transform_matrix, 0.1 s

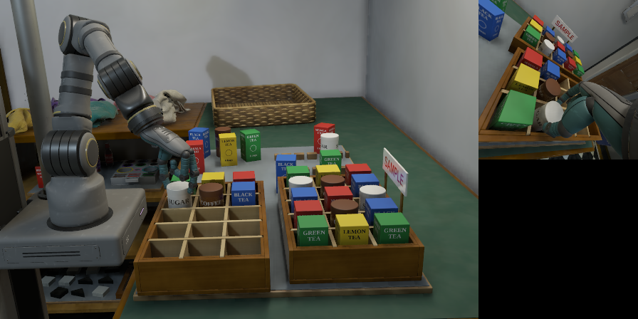R 336 -220 100, -1 0 -100, 87 -50 -1, 25, tips 13 14 104, 13 65 105, 5 38 54. Base. Camera 476 -1046 415, -3 95 -31, 100 2 -4
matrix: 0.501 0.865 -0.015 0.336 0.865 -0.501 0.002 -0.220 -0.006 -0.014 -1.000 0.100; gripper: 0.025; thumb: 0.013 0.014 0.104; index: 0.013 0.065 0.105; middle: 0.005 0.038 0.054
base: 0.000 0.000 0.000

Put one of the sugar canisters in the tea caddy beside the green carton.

matrix: 0.501 0.865 -0.015 0.335 0.865 -0.501 0.002 -0.220 -0.005 -0.014 -1.000 0.094; gripper: 0.022
